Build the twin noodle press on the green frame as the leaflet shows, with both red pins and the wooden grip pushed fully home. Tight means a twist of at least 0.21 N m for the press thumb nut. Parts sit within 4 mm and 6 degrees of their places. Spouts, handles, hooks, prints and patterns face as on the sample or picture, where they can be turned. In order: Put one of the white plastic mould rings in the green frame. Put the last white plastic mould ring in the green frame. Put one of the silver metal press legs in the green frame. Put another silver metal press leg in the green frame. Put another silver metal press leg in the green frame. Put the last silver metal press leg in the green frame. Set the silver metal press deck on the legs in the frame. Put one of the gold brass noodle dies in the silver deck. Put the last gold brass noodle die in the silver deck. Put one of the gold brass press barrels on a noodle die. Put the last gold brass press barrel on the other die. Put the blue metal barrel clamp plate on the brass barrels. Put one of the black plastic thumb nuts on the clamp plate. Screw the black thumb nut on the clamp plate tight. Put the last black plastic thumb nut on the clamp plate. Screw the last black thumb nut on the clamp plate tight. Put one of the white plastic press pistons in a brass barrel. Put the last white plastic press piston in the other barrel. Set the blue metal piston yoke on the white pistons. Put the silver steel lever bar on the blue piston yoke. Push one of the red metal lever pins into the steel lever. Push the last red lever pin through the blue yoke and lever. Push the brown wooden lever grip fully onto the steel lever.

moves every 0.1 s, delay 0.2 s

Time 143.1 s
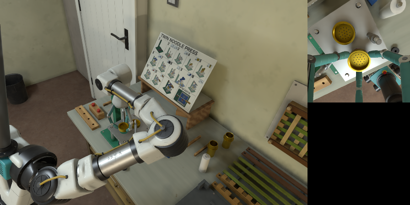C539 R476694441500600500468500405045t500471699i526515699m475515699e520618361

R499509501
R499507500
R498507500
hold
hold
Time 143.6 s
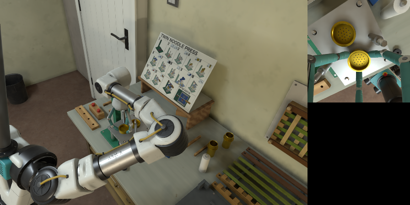C539 R476698441502600500468500405045t500471699i526515699m475515699e520619362

hold
R499500500t500513497i480488494m518490495
Rt500504499i493496498m506496498
Rt500499500i501500500m499500500
Rt500499500i501501500m499501500
Rt500499500i501501500m499501500
Rt500498500i502501500m499501500
Rt500495500i504502500m496502500
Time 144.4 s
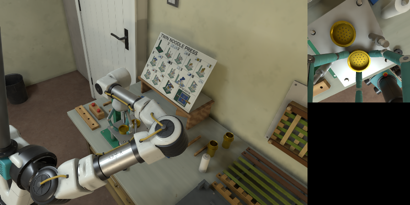C539 R476699441502600500468500405050t500469699i528516699m473516699e521620362

hold
hold
Rt500499501m498500501
Rt500499501
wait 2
R499488499
R499477499500501500500
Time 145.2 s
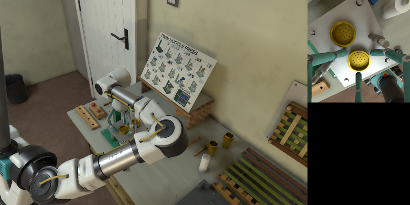C539 R476699441502600500468500405060t500463700i531518699m468518700e521620362

R503460499500504500500e494485493
R509448498500507500500e492481490
R521442497500509500500e493482485
R532445495500510500500e496487481
R545455493500511500500
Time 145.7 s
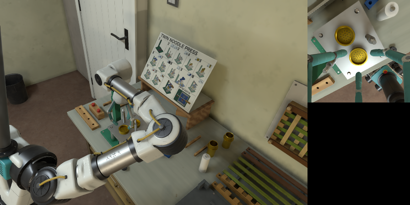C539 R479683441502600500462501407060t500463700i531518699m468518700e518614359

R554465492500511500500
R561477492500510500500
R564486492500510500500e507511484
R566493491500509499500e507512486
R566496491500509499500e506511488
